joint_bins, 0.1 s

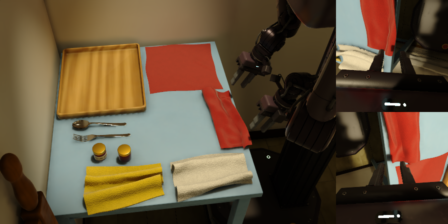R joints -14 44 -81 107 51 -46 -49, 170 -142 70, 42 0 -91, 91 0 42, 35. L joints 26 25 -132 100 61 -71 -21, 156 70 70, 42 0 -91, -91 0 -42, 35. Torso joints 944. Base. Camera 548 810 1039, -8 -65 -75, -99 12 0

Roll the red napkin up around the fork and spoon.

130 127 133 129 117 119 132 94 124 137 143 133 108 130 132 92 128 128 128 128
